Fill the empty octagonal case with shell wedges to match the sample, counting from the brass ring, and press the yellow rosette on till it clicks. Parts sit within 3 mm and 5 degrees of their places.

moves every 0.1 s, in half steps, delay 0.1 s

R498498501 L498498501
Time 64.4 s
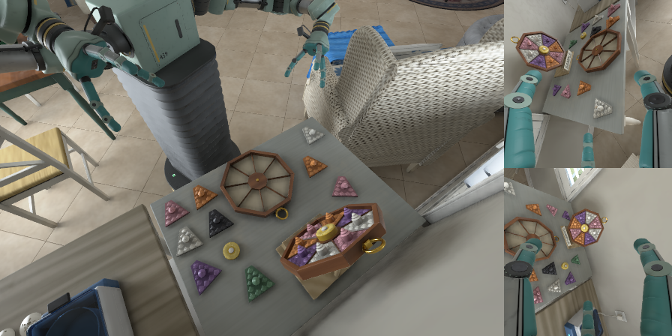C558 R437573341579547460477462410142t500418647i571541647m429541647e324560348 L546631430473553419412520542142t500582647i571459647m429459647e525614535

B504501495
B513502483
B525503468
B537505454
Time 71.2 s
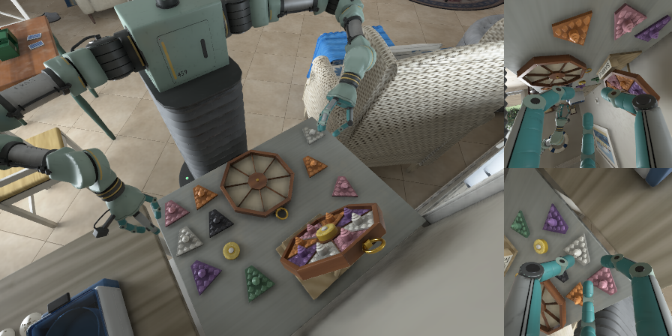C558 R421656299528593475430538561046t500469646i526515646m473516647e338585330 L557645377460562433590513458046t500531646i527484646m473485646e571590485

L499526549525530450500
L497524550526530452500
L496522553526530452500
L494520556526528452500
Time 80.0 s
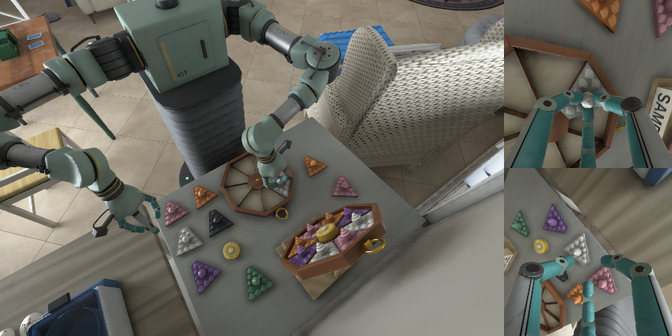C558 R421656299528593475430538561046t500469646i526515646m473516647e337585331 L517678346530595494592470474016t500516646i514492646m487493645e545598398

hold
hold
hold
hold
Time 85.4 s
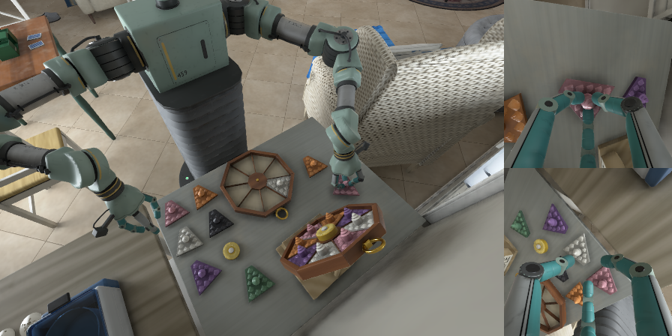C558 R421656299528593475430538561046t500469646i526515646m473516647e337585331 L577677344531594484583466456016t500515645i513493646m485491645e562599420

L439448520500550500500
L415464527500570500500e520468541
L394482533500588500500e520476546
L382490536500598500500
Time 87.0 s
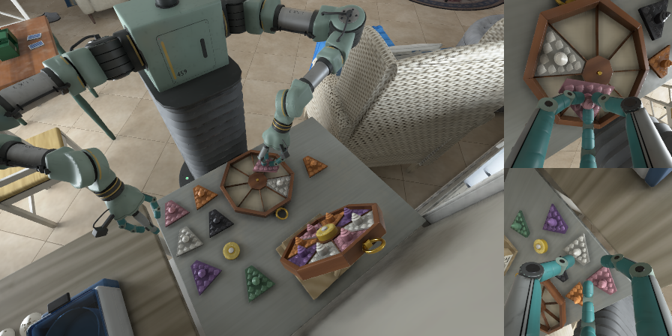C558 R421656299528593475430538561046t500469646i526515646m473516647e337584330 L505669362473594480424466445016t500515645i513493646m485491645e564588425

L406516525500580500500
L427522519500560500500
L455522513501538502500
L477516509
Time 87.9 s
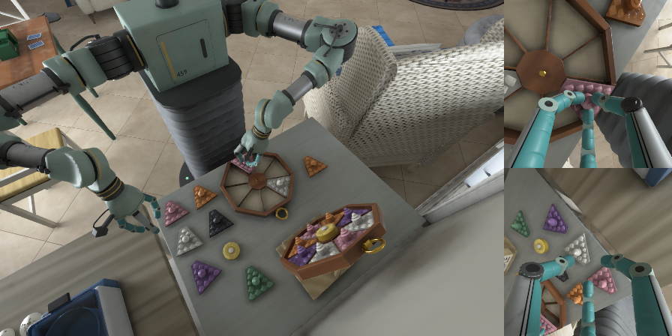C558 R421656299528593475430538561046t500469646i526515646m473516647e337584330 L488673366466594495407465486016t500515645i513493646m485491645e557590412

L499510503498494496500
L500514504
L498514505
L499514507
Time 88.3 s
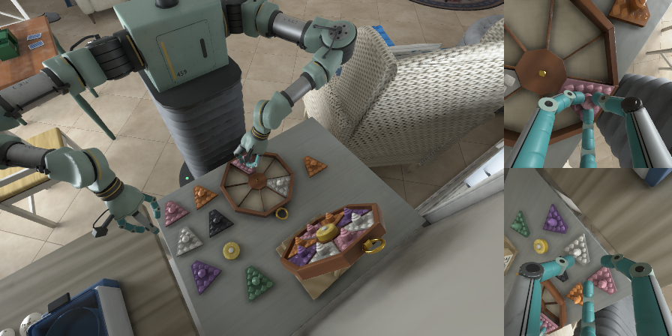C558 R421656299528593475430538561046t500469646i526515646m473516647e337584330 L488675366467594494407467484016t500515645i513493646m485491645e557591411

L497512508
L498514505
L498514505
L499516503
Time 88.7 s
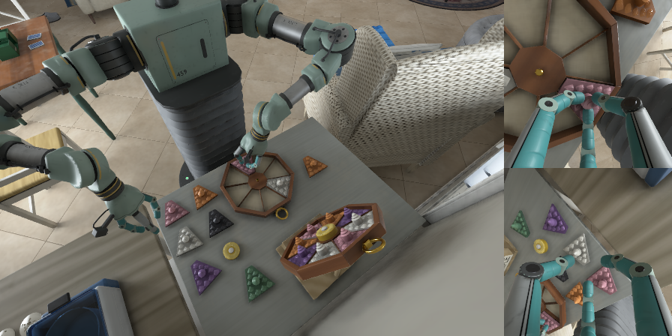C558 R421656299528593475430538561046t500469646i526515646m473516647e337584330 L487677367467594493407467484016t500515645i513493646m485491645e556592411

L499514503
L501510502
L501506502
hold
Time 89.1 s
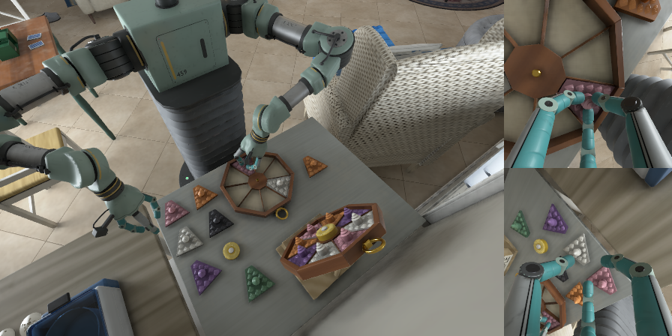C558 R421656299528593475430538561046t500469646i526515646m473516647e337584330 L487680367467594494407467484016t500515645i513493646m485491645e556594410

hold
Lt500488494i482511489m518509490
L502496504t500496498i494504497m506503497
L502490504t500501500i501500500m499500500
L501480502t500502500i502499500m498499500
L501466502t500503500i502498500m497498500
L503454501500498500500t500504500i503498500m497498500
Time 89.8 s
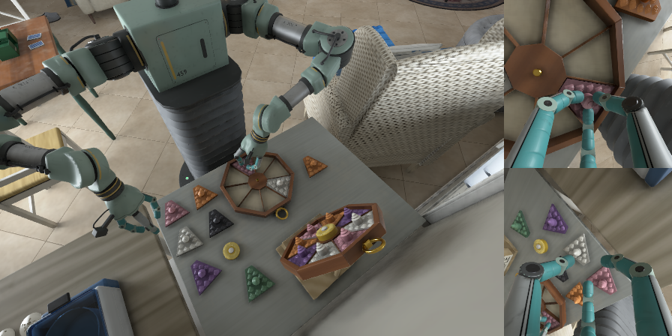C558 R421656299528593475430538561046t500469646i526515646m473516647e337584330 L487679367467594493407467484020t500517646i515492646m483491646e556594411

L518450496500490500500t500512500i511493500m490494500
L540454485499478503500t500511501i511493500m492495501
L575466471497460504500t500509501e529480546
L604480459498444505500m497498501
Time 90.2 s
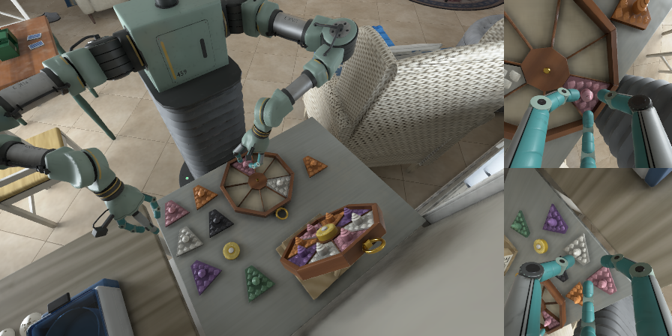C558 R420656299528593475430538561046t500469646i526515646m473516647e337584330 L490672365468594492408467480038t500527646i523487646m476486646e558589413

L631488450497432508500
L647494445495424509500
L656496445495418507500
L661498447495416507500
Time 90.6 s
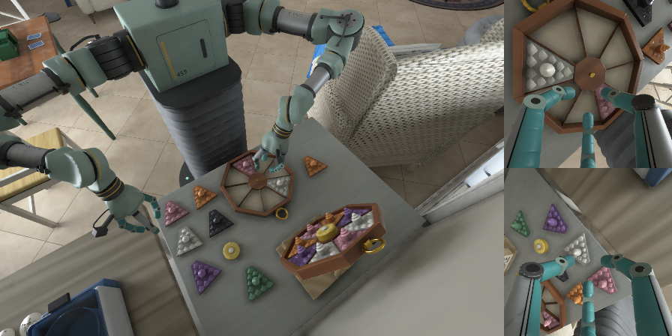C558 R421656299528593475430538561046t500469646i526515646m473516647e337584330 L508670357469593480421463451046t500531647i527485646m473485647e564589424

L662498449494416505500
L661500447491416504500
L660498445490416503500
L656498441490416503500
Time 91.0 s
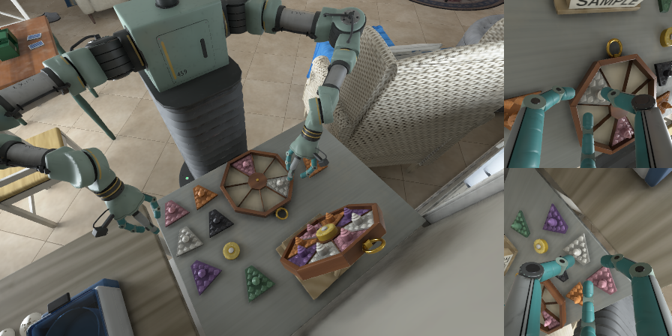C558 R421656299528593475430538561046t500469646i526515646m473516647e337584331 L534670348478591465452458423046t500531647i527485646m473485647e568592432

L652498434490416503500
L649498426489416501500e484516457
L642498417489416501500e473514433
L636498408490418498500e459518415
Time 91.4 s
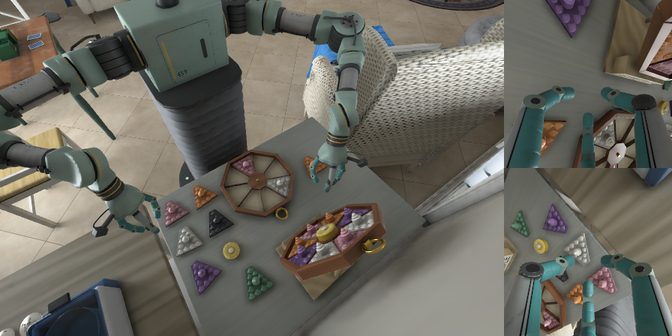C558 R421656299528593475430538561046t500469646i526515646m473516647e337584331 L559670338496589454492454412046t500531647i527485646m473484647e567595432

L624498403489422496500
L612502404491426495500
L589508417493438495500
L566514435494452496500
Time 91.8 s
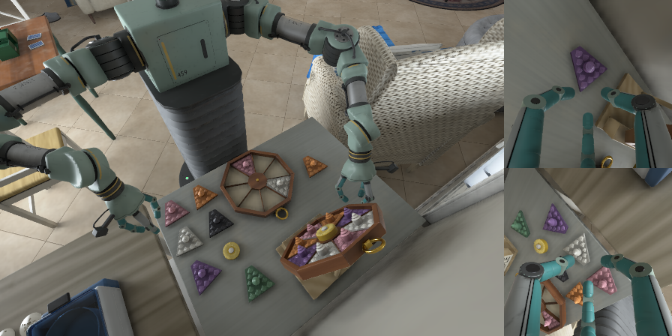C558 R421656299528593475430538561046t500469646i526515646m473516647e337585331 L581670323517586453530450419046t500531647i527485646m473484647e561598418

L540514459496470497500
L519512480496484497500
hold
hold
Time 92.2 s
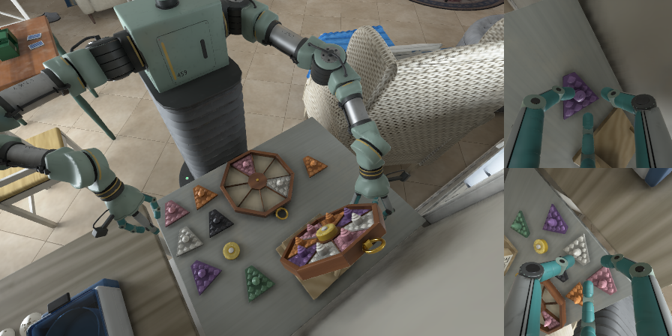C558 R421656299528593475430538561046t500469646i526515646m473516647e337585331 L590673314528585456546448428046t500531647i527485646m473484647e551604405

hold
hold
hold
hold
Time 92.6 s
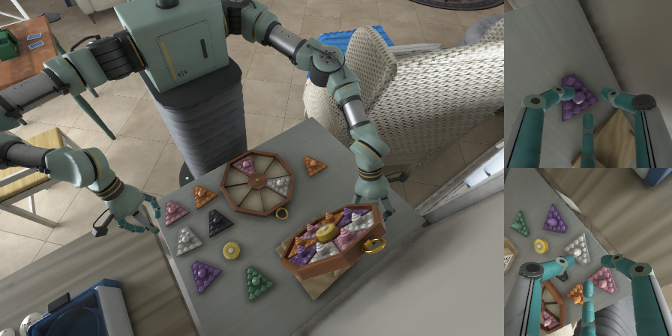C558 R421656299528593475430538561046t500469646i526515646m473516647e337585331 L591673314529585455546447429046t500531647i527485646m473484647e551604404

hold
L496496506
hold
hold
hold
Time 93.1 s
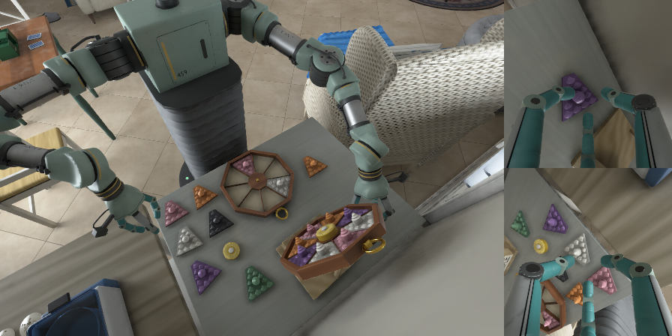C558 R421656299528593475430538561046t500469646i526515646m473516647e337585331 L590673314529585455546447429046t500531647i527485646m473484647e551604405

hold
L497512504t500495500i496502500m504503500
L498526505
L498538505t500495500m505503500
L498538505t500495500i496502500m505502500
